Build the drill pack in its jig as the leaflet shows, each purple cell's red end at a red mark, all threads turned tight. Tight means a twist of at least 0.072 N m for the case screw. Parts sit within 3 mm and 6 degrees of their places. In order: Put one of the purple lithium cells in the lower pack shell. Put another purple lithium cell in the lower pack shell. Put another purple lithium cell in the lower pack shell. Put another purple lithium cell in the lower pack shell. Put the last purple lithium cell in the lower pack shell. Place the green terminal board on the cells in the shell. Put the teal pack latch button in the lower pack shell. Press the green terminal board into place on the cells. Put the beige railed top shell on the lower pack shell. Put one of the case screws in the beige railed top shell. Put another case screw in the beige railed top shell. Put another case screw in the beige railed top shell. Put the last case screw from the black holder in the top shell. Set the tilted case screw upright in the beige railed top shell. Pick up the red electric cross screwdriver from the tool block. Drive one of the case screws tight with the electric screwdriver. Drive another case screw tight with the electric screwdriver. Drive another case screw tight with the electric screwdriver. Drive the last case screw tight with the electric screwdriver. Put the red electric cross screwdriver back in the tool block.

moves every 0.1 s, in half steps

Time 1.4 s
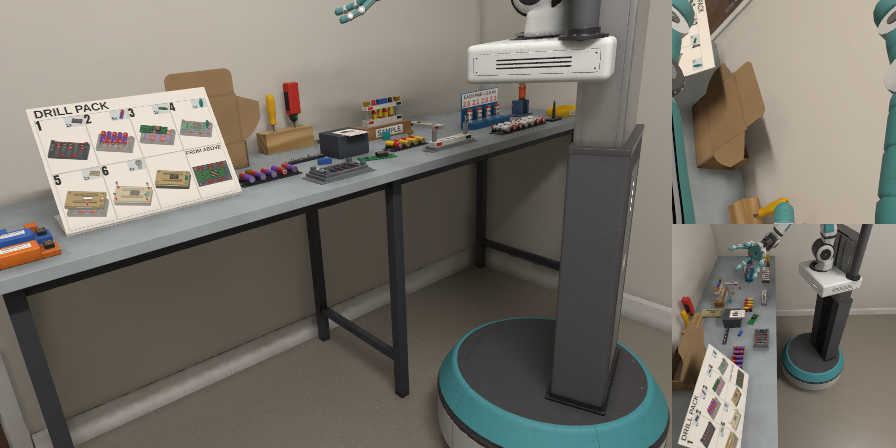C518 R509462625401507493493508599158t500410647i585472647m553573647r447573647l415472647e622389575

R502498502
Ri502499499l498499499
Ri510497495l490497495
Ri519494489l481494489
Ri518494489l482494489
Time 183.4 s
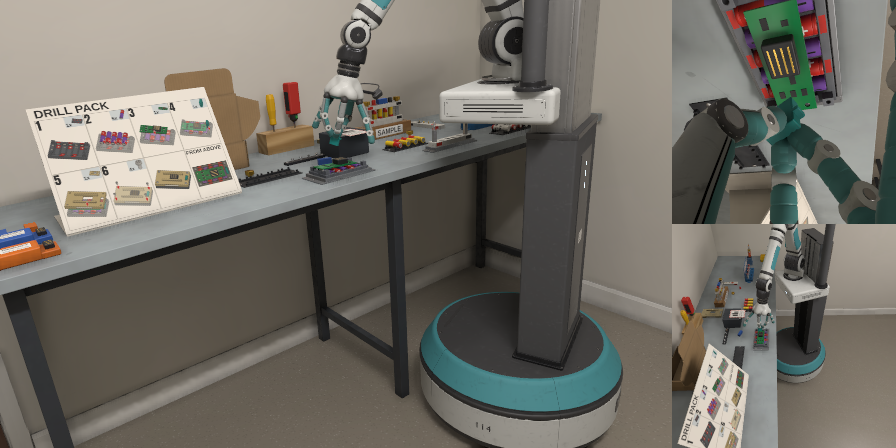C518 R502555604476597497443484419006t500489646i594469643m506509647r493509646l411471645e589421615

R550554536497542458500
R555560540498542462500
R550554536500536474500
R529528520500518488500
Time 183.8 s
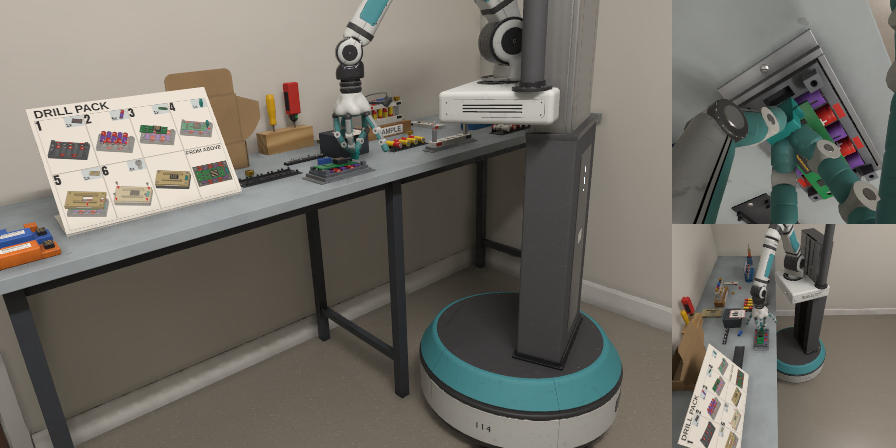C518 R512567612500600499421499439006t500489646i594469643m506509647r493509646l411471645e578426616

hold
R502498500
hold
hold
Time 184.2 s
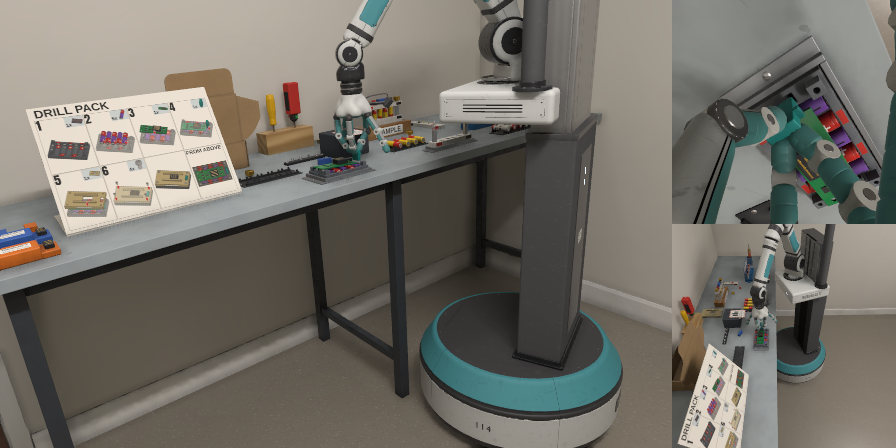C518 R513568612500600499421500439006t500489646i594469643m506509647r493509646l411471645e578426616

R496504501506510487500
R492508501512518476500
R489510498516514475500
R491506495515504479500
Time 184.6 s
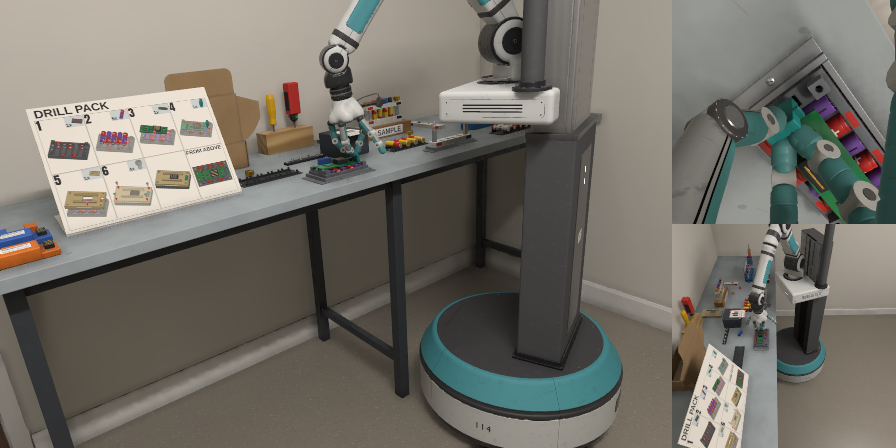C518 R511569612516598508417518448006t500489646i594469643m506509647r493509646l411471645e570431614

R497504496508500489500
R502504500503500495500
R502502500i499501500m494488492
R500500500498500502500
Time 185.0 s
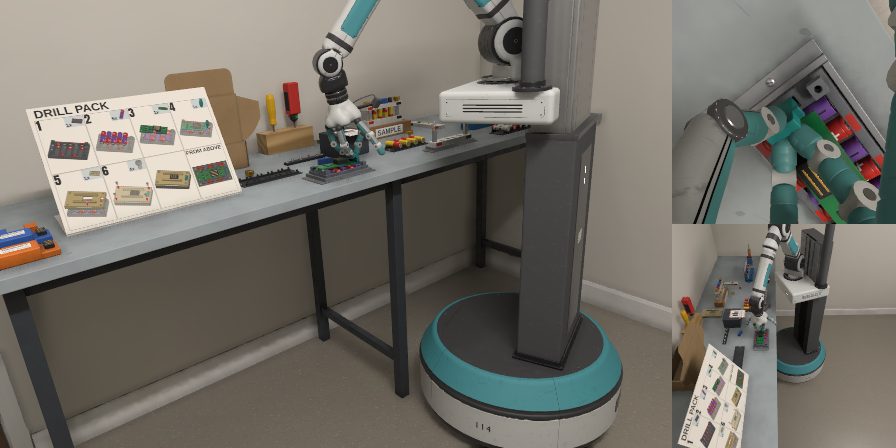C518 R511570612520597511418523448006t500489646i593470644m506508647r493509646l411471645e566434613

R504500501493500509500
R509502505490500516500i497501501
R511504506485500521500
R511504506483500523500
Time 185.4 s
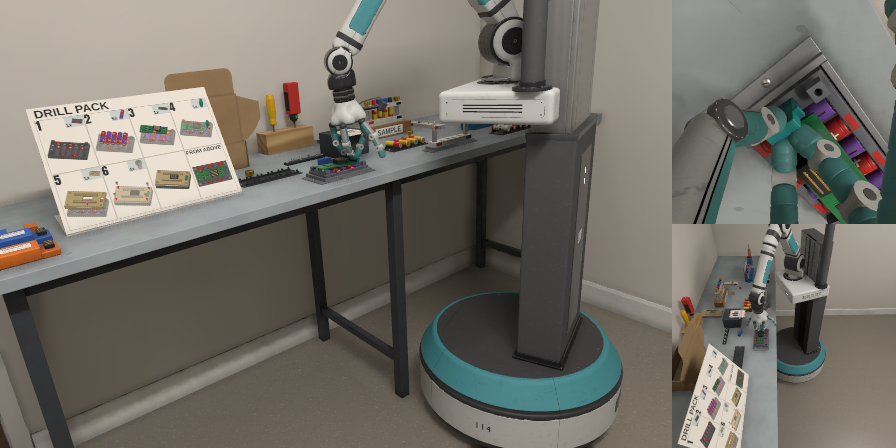C518 R511571612508600502416507447006t500489646i590471644m506508647r493509646l411471645e570431615

R509502507490500516500
R505502503497500507500
R502502500
hold
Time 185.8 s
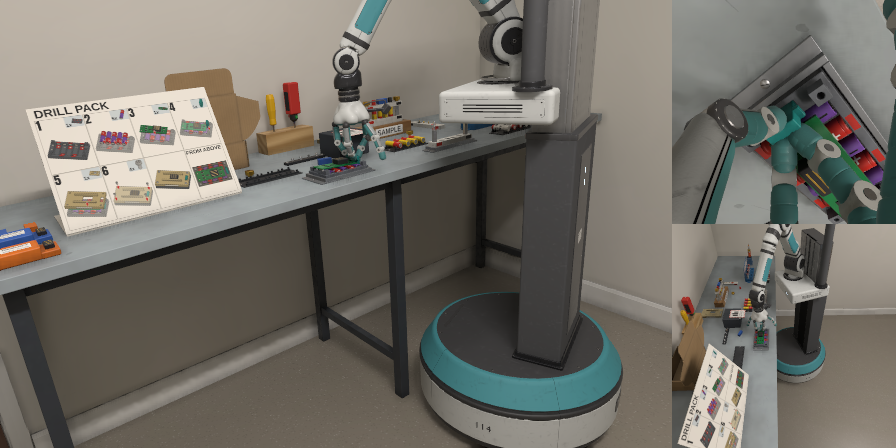C518 R512572613503600499415502447006t500489646i590471645m506508647r493509646l411471645e573429617

hold
R502490502
R502482502
R502480500
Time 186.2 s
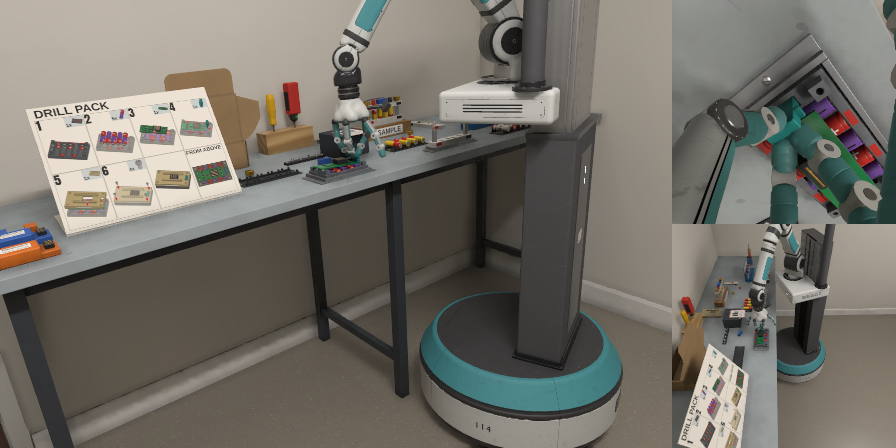C518 R512570613503600499415502447006t500489646i590471645m506508647r493509646l411471645e574428617

R502482500
R502488500
hold
hold
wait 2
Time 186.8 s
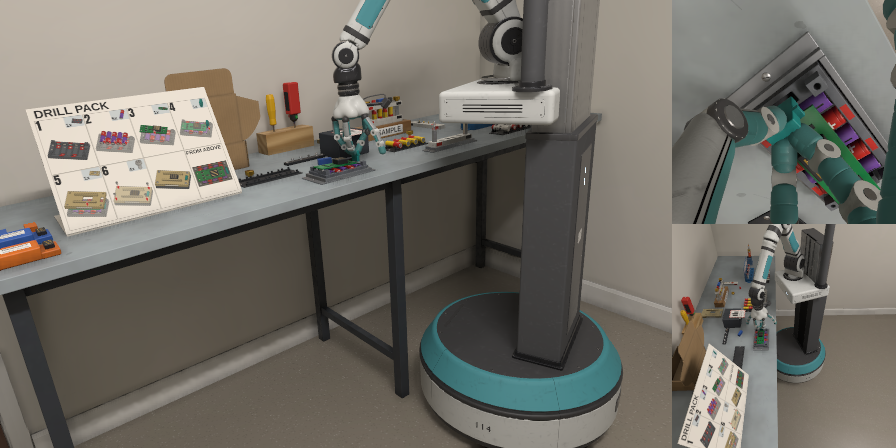C518 R512568613503600499415502447006t500489646i590471645m506508647r493509646l411471645e576427617

R500502498508502489500
R495506497517504477500
R491506495518502475500
R493506497515500479500
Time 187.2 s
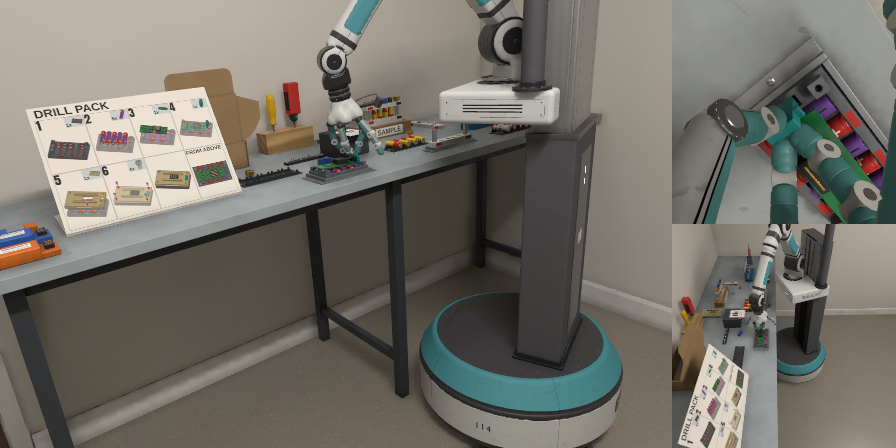C518 R511570612518598510416521449006t500489646i590471645m506508647r493509646l411471645e569432614

R498506498508500489500
R502504500
R502502500m493489493r505491494
R500502500
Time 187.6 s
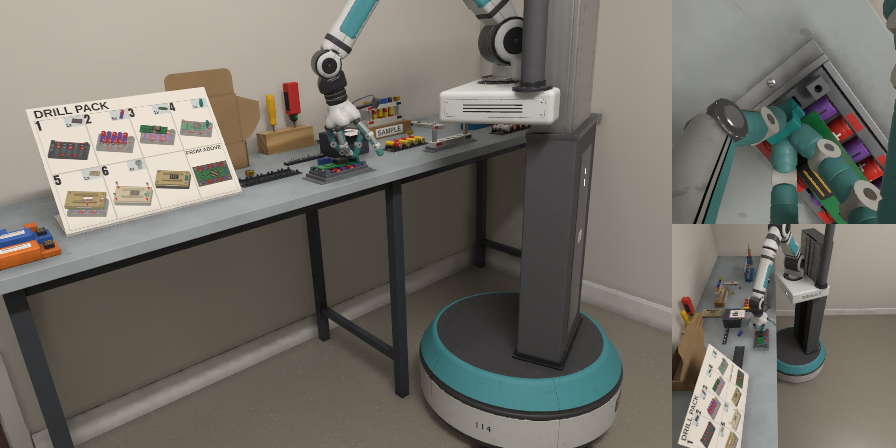C518 R510570612521597512417525450006t500489646i590471645m507508647r494509646l411471645e565434612

R502504502495500507500
R507504503488500516500
R511506508483500523500
R512508510484500525500
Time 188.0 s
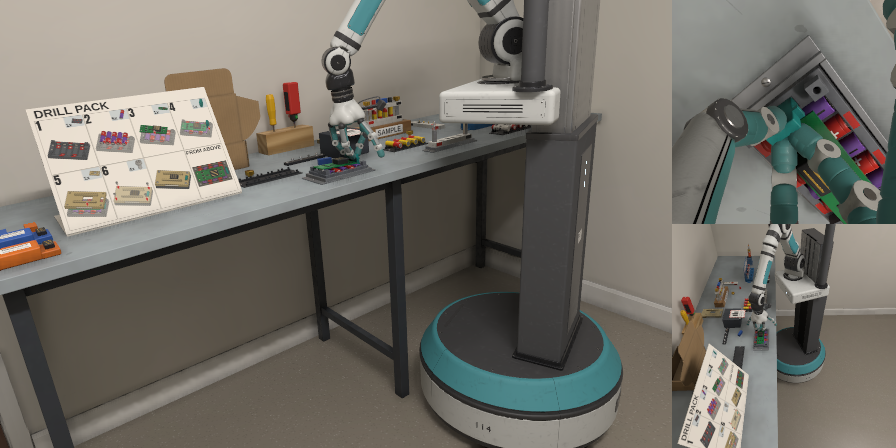C518 R511571612510599504415510448006t500489646i590471645m506508647r493509646l411471645e569431615

R509508507490500516500
R505504503497500507500
R502502502498500502500
hold
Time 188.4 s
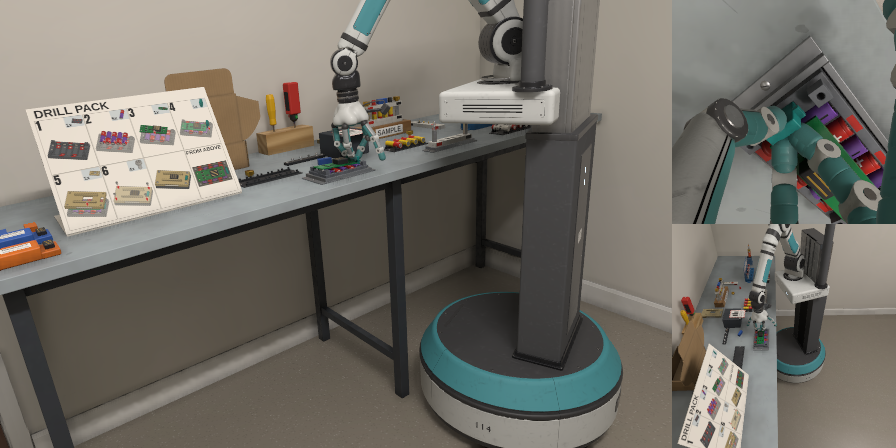C518 R512573613505600500415504448006t500489646i590471645m506508647r494509646l411471645e572430616

hold
Rt500510494m495491494r504493496
Rt500503498m498497498r501498499
Rt500499500m500501500r500501500
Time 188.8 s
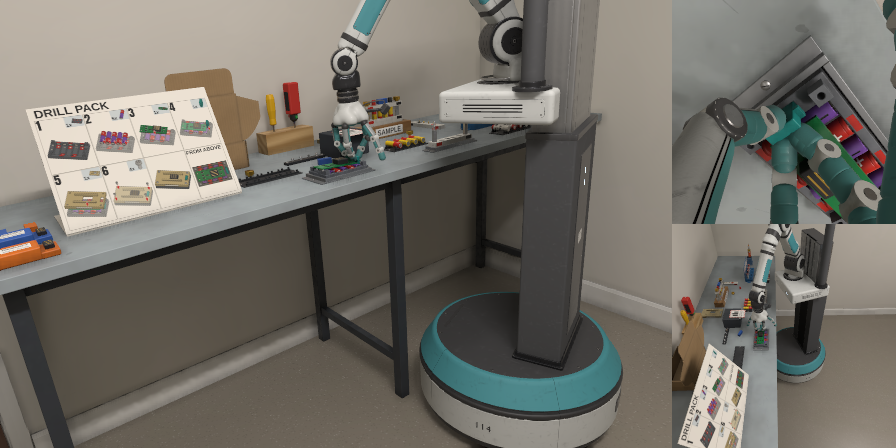C518 R512573613505600500415504448008t500488647i590471645m507509647r493510646l411471645e572430616

hold
R502498500m501501500r499501500
Rt500500499
Rt500497499m502502499r498502499
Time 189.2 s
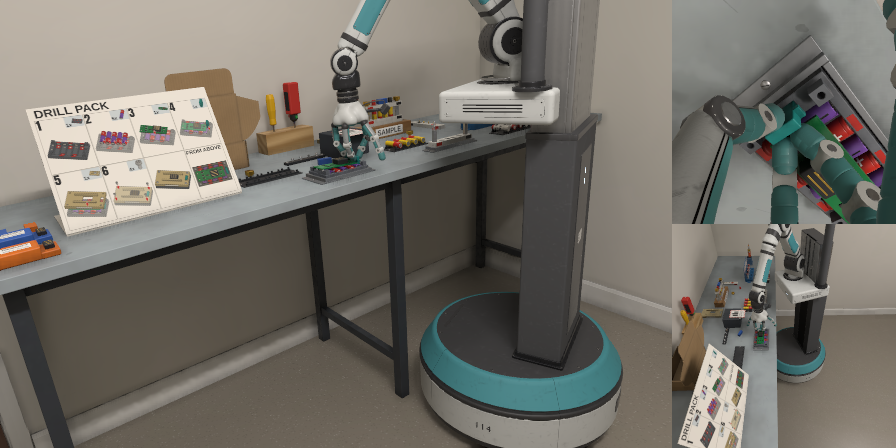C518 R512573613505600500415504448011t500486646i590471645m508510647r492511646l411471645e572430616

Rt500495499i508497496m504506499r497504499l492498496
Rt500495500i515495491r497504500l487496492
Rt500498501i516495490m502504500r498502501l487496492
Ri514495490l487496491
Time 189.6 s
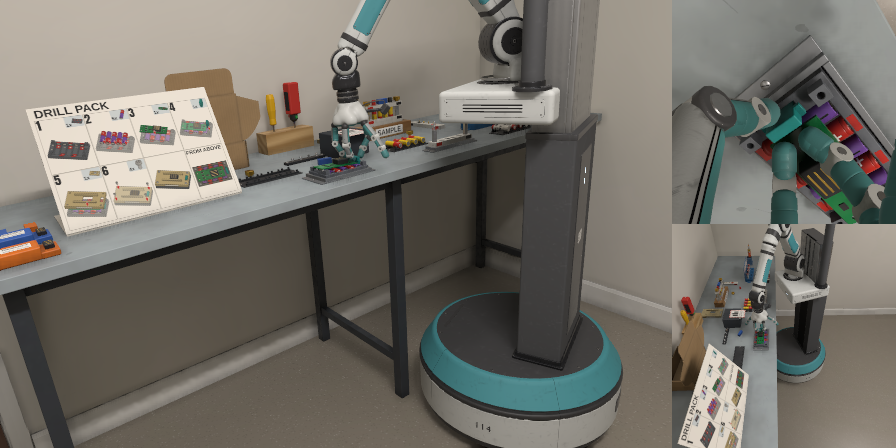C518 R512573613505600500415504448021t500482646i604466637m511515646r490515646l399467639e572430616

Ri510497492l488496491
Ri507498494m500499500l490497492
hold
Ri502499498
R502496500t500498500m501501500r499501500
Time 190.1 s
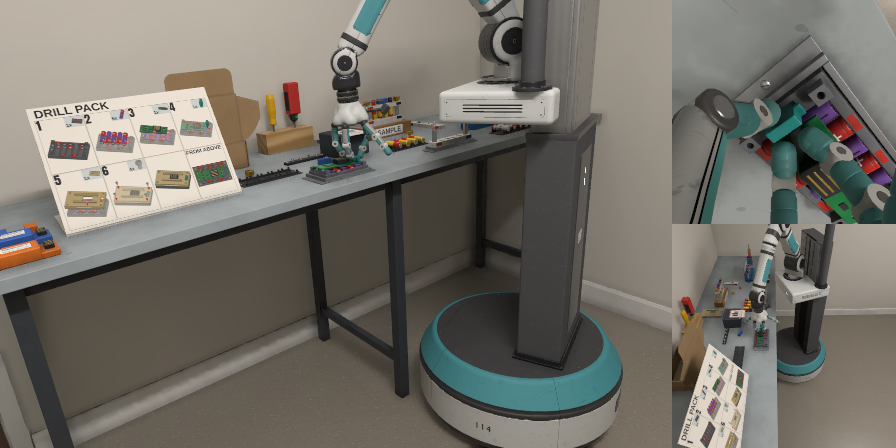C518 R512573613505600500415504448020t500482647i612464630m511515646r490514647l388464630e572430616

R502482500t500495500m503504500r497504500
R502464500500504500500t500491500m505507500r495507500
R499450496501524504500t500490500m506509500r494509500
R497444492501548506500r495507500
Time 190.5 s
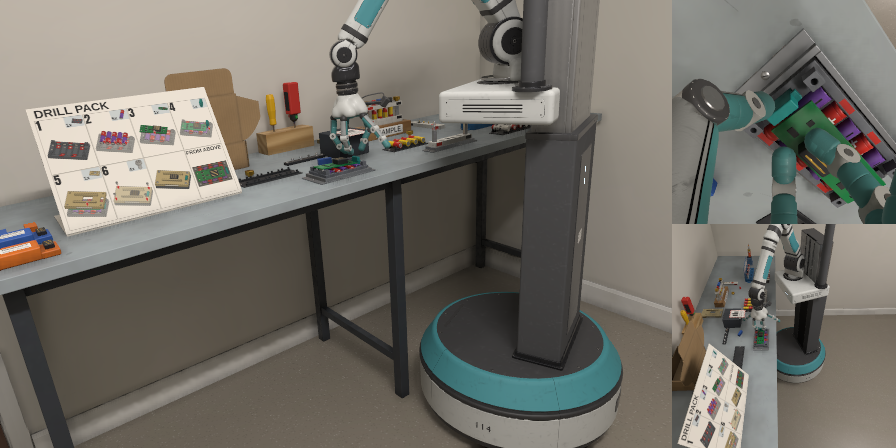C518 R511566612503600500411503455034t500474647i612463629m515520646r486520646l388464630e577427616

R498448490501560506500t500496500l499499498
R496458490501564504500
R494468489500566502500l498499498
R489474484500566502500l498500498
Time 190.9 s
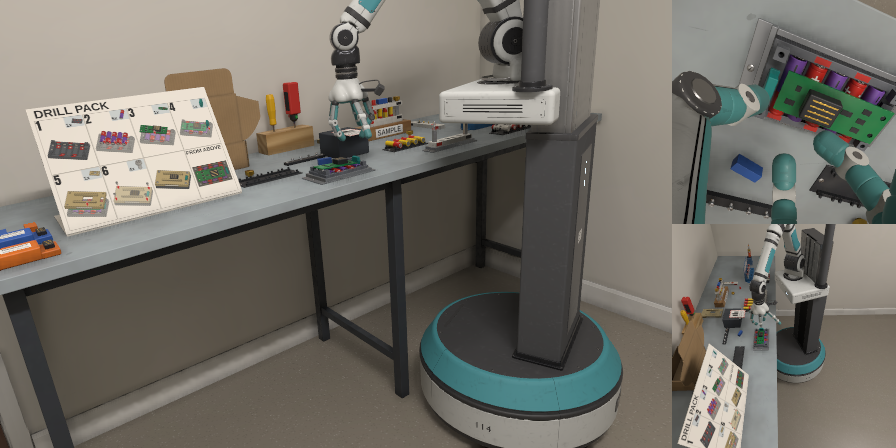C518 R510556610500600500400500502043t500470647i612463629m517524646r483524646l390464632e583423616

R487490480500566500500
R487506480500566500500l498500498
R491522483500566500500
R492530487500566500500
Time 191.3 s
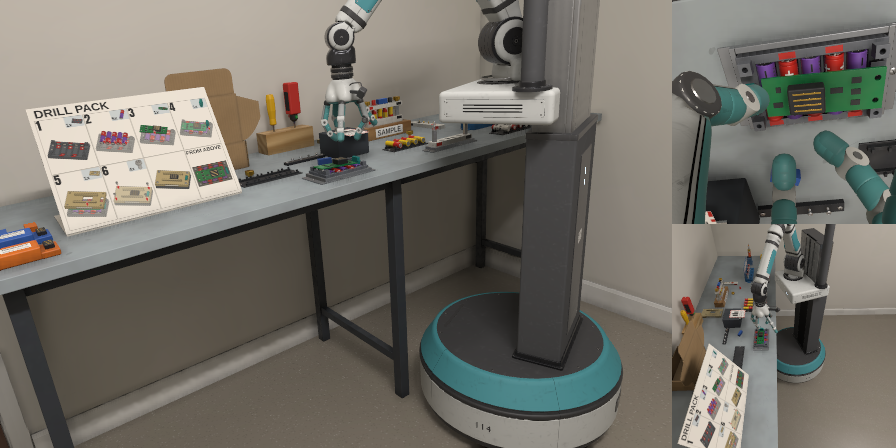C518 R507557605500600500414500551044t500470647i612463629m518524646r483524646l388464629e581425614

R494540489500566500500
R494544489498562502500
R497528492498538502500
R502508498
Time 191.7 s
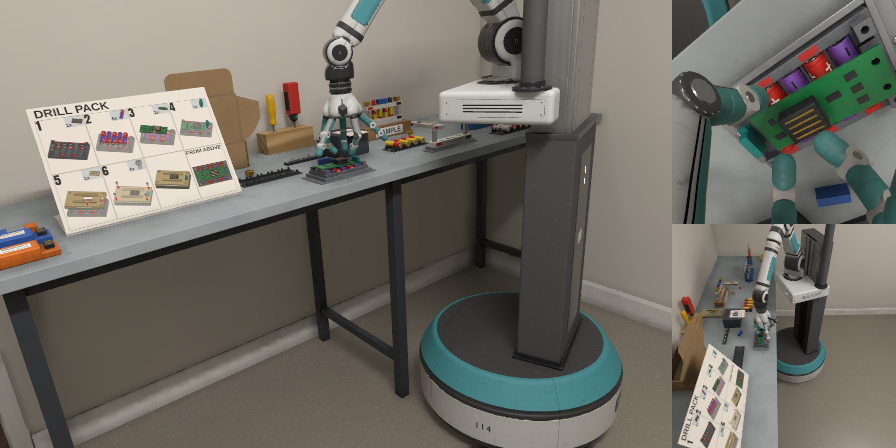C518 R505566603500600500442500582044t500470647i612463629m518524646r483524646l387464629e574428613

R504498501
hold
R500500502500502500500
R488512512500506500500
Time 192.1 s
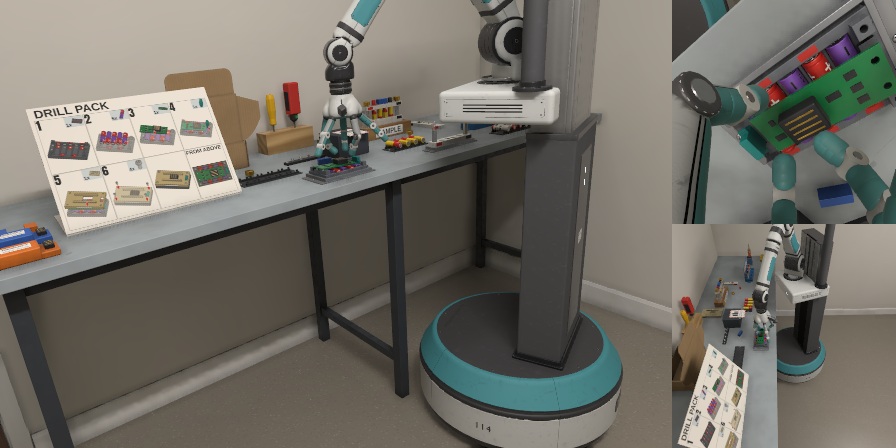C518 R505566603500600500443500582044t500470647i612463629m518524646r483524646l387464629e574429613

R475524520500510500500
R480526515500508500500
R495522507
R504510501
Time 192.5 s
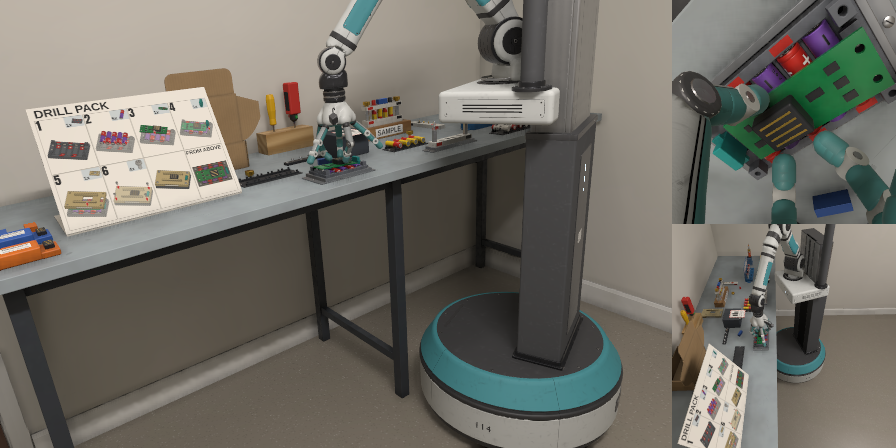C518 R501572606500600500447500585044t500470647i612463629m518524646r483524646l387464629e568432613

hold
R502498500
hold
hold
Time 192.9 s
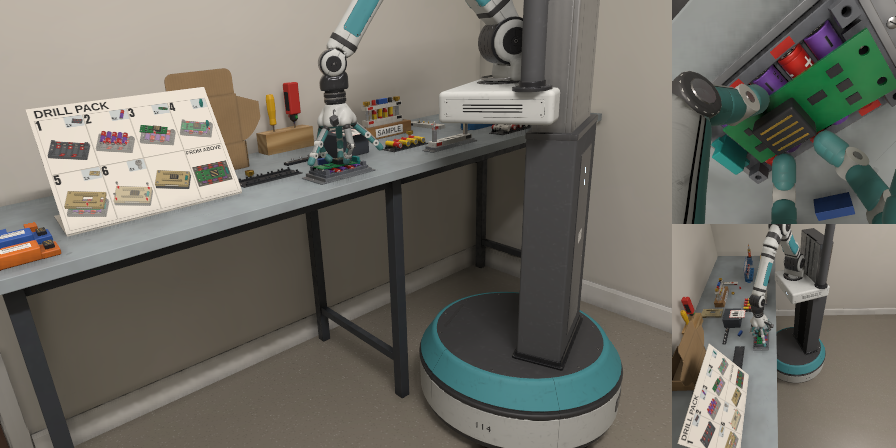C518 R501572606500600500447500585044t500470647i612463629m518524646r483524646l387464629e568432613

hold
Rt500504500m499498500r502497500
Rt500506500m498497500r503496500
hold
Rt500506500m497497500r503496500
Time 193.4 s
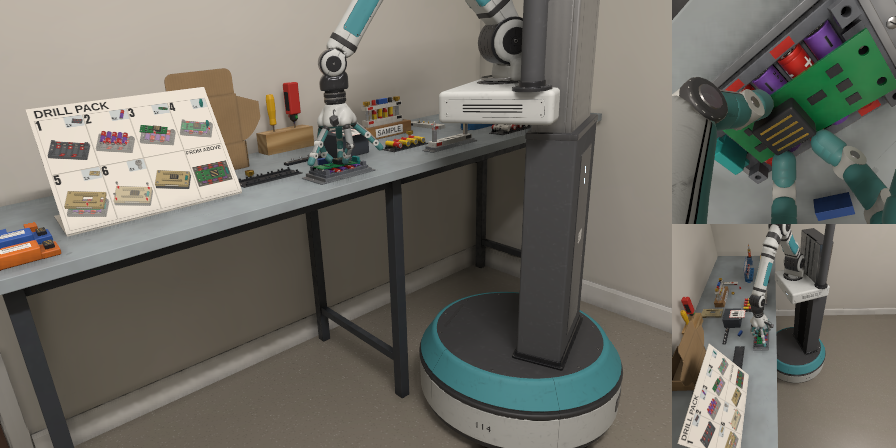C518 R501572606500600500447500585036t500475647i612463629m516522646r485521647l387464629e568432613

Rt500506500m497497500r503496500
Rt500506500m498497500r503496500
Rt500500499m498496500r500500499
Rm499498500r499500499
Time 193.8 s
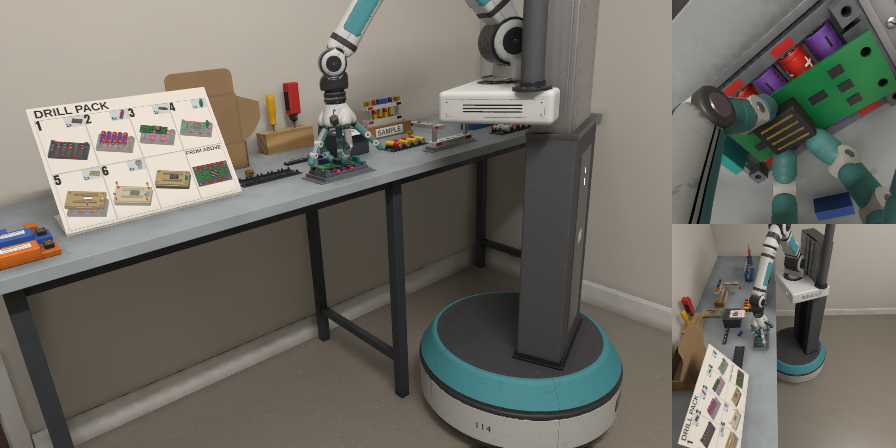C518 R501572606500600500447500585031t500479648i612463629m514520647r486520647l387464629e568432613

Rt500509496i499500501m497496498r504494497l502500502
Rt500516493i495502504m495493495r507489495l506502505
Rt500520491i494502505m493489493r510486493
Ri494502505l506502505
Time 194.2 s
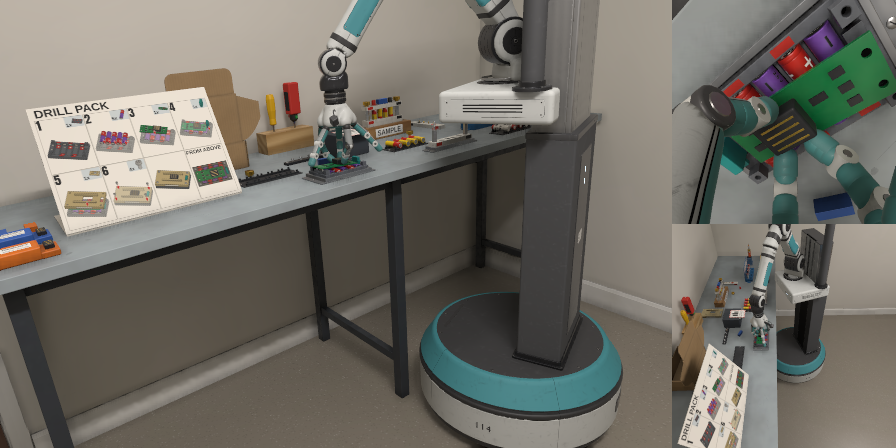C518 R501572606500600500447500585028t500481647i609465632m513519646r488520647l392465633e568432613

Rt500517491i494502505r508486492l506502505
Ri494502505r507485492l506502505
Rt500516491i494502504l506502504
Ri494502504m494488494l506502504
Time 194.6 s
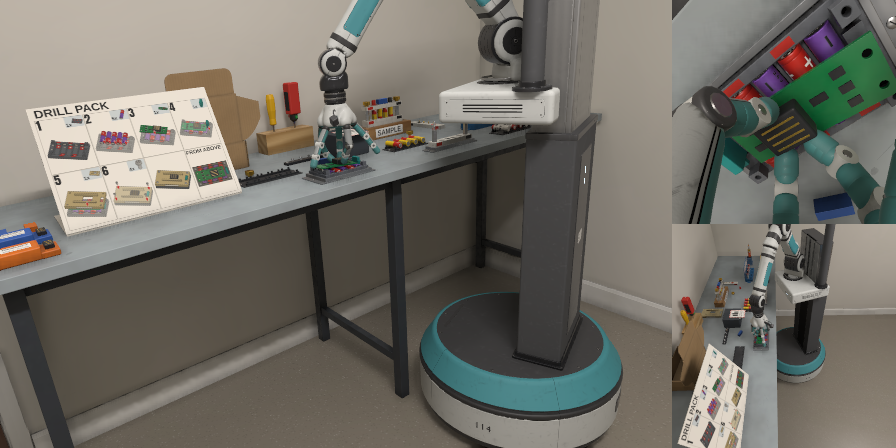C518 R501572606500600500447500585027t500481647i602467638m512519646r488519646l398467638e568432613

Ri494502504l507502504
Ri493502504r506485492l507502504
Ri493502504l507502504
Ri494502503l506502503
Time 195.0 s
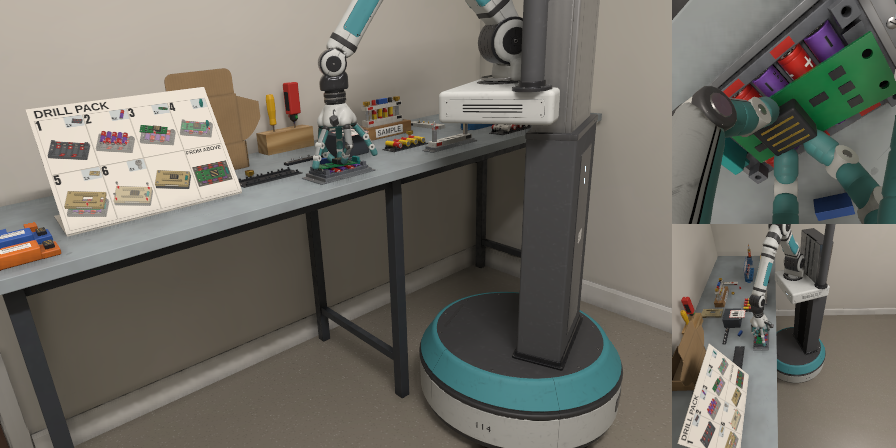C518 R501572606500600500447500585027t500481647i595469642m512519646r488519646l406469643e568432613

Ri495502503l505502502
hold
hold
hold
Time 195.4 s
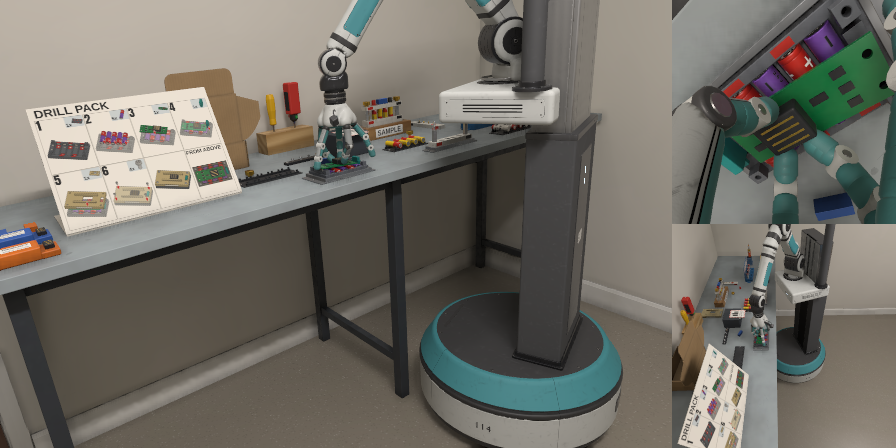C518 R501572606500600500447500585027t500481647i590471645m512519646r488519646l411471645e568432613

R504496499
R506496499500494500500
R508496497500488500500m495488494r506484492
R506498497
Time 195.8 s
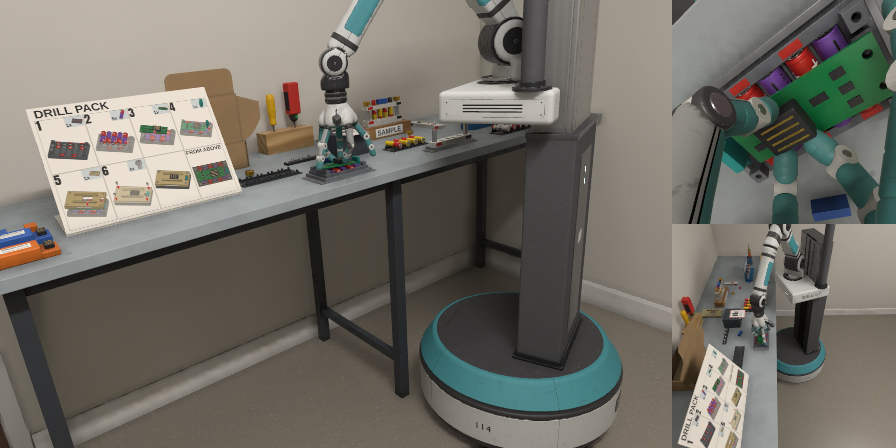C518 R502572605500600500443500582027t500481647i590471645m512519646r488519646l411471645e568432613

hold
R502502500
R502504500
hold
hold
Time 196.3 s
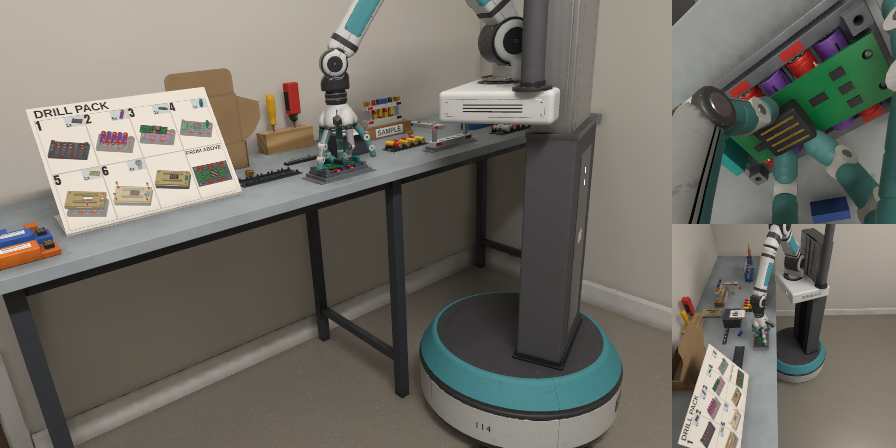C518 R502572605500600500443500582027t500481647i590471645m512519646r488519646l411471645e568432613

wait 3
R502498502m496487494r505484492
R502496502
hold
R502496502500498502500
R502498502
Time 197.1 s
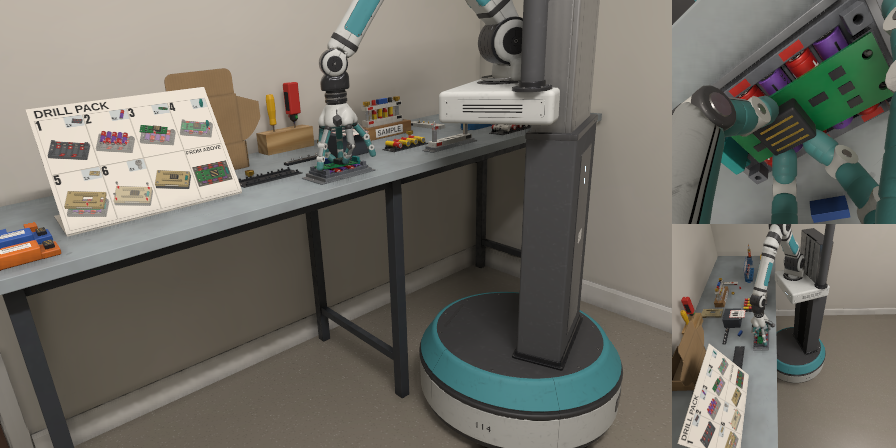C518 R502572605500600500442500582027t500480647i590471645m512518646r487518646l411471645e568432613

R502500502
R502502502
R502504500
hold
hold
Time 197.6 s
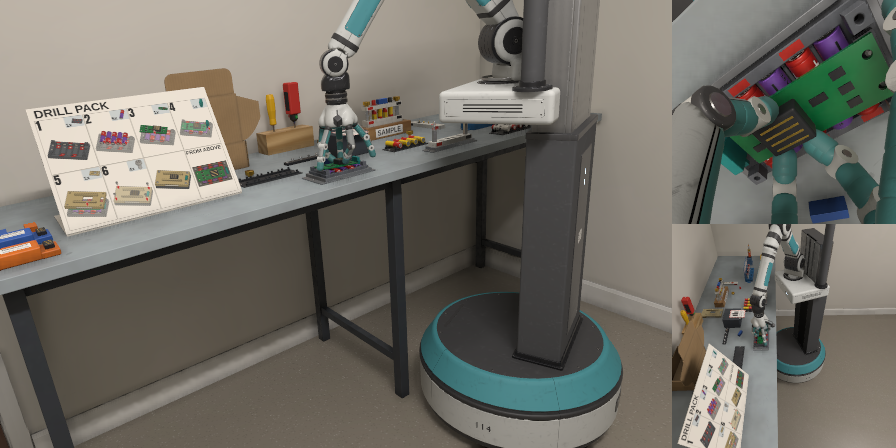C518 R502572605500600500442500581027t500480647i590471645m512519646r487518646l411471645e568432613

R502502500
R502500500
Rm497487494r505483492
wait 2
R502498502
R502496502
R502496502500500500500
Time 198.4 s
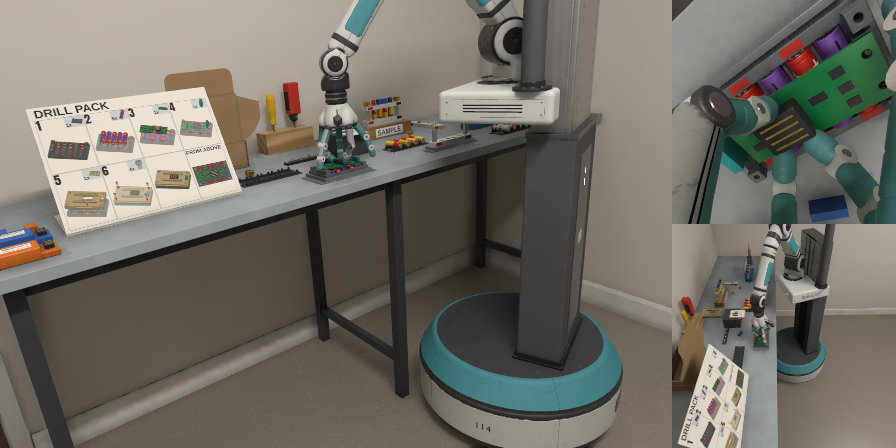C518 R502572605500600500442500581027t500480647i590471645m512518646r487518646l411471645e568432613

hold
R502498502
R502500502
R502502502
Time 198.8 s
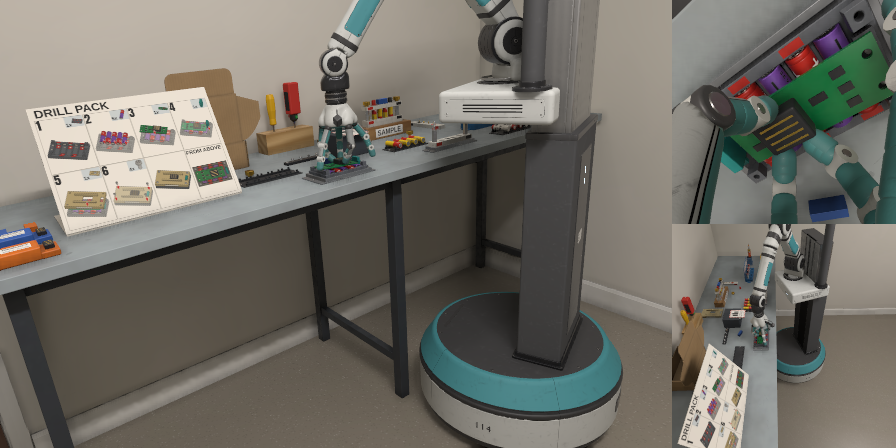C518 R502572606500600500442500581027t500480647i590471645m512518646r487518646l411471645e568432613

R502504500t500517491m498487494
hold
hold
R504502501
R504500501
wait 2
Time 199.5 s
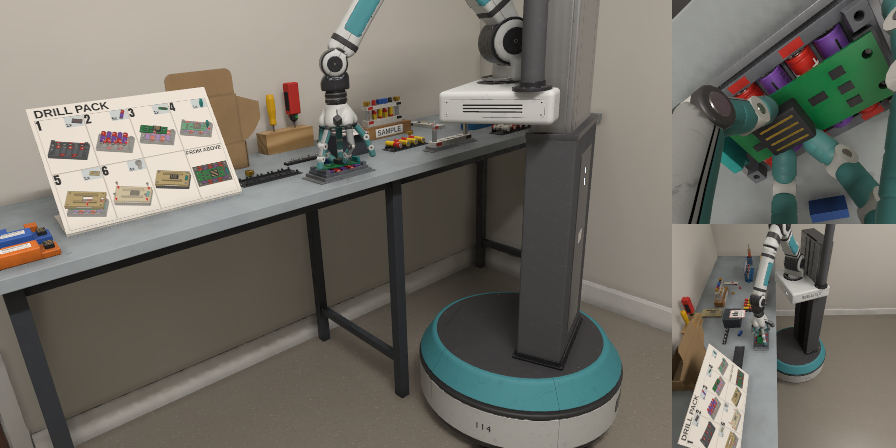C518 R502572606500600500442500581027t500480647i590471645m513518646r487518646l411471645e568432613

R502498500
R502496500
R500496500
R500498498
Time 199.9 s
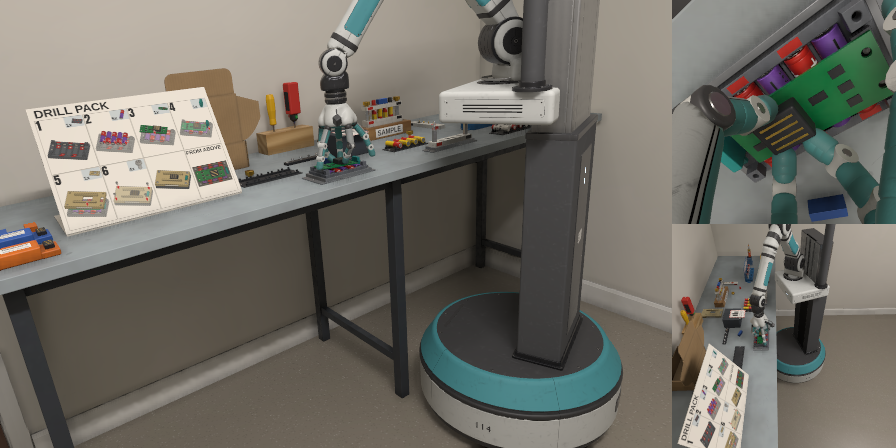C518 R501572606500600500442500581027t500479647i590471645m513518646r487518646l411471645e568432613

hold
R502500500m498488495r504483492
R502502500
R502504500
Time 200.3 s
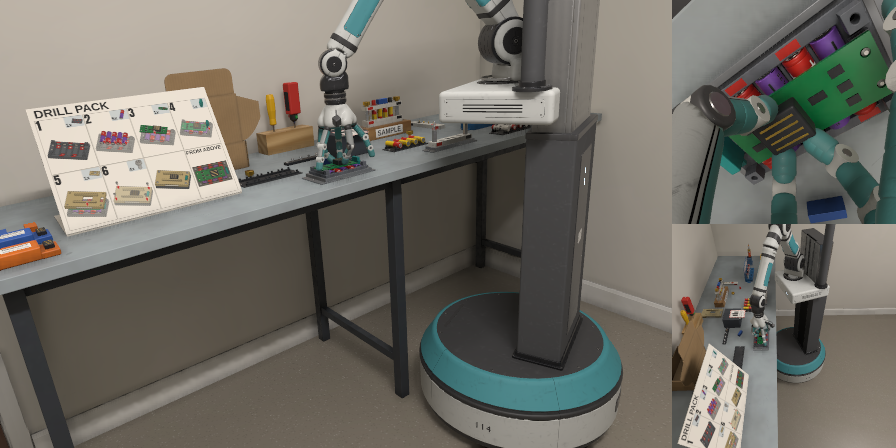C518 R501573605500600500442500581027t500480647i590471645m513518646r487518646l411471645e568432613

hold
hold
Rt500513493m497491496r505488494
R502498502t500505498m500497499r501495498
Rt500499500m501500500r499500500
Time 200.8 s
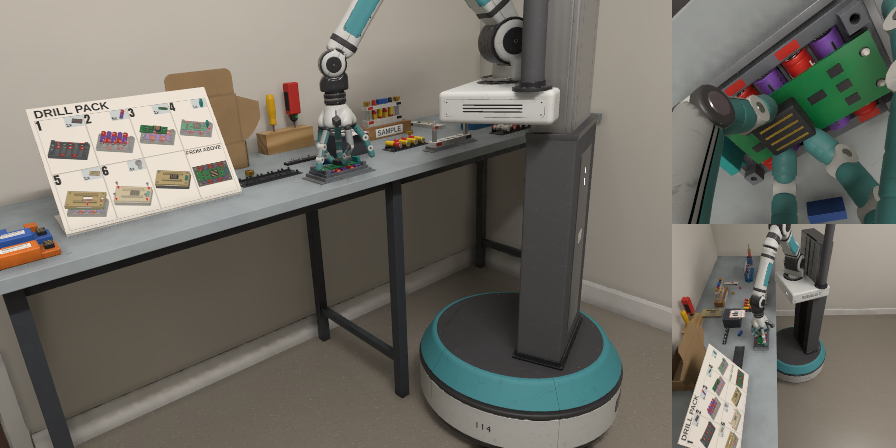C518 R501573605500600500442500581028t500479647i590471645m513518646r487518646l411471645e567433613

R504496499m501501500r499501500
R504492499
R502486502t500500499m501501500r499501500
R502470502t500497499i502500499m502502500r498502500l498499499
